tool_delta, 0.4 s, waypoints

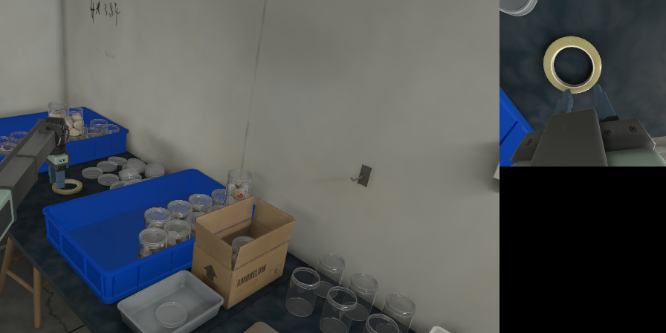R -606 812 1451, 0 100 0, 73 0 -68, 42. Camera 852, 6 41 91, 99 -14 0

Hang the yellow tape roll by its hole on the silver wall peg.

R544536501
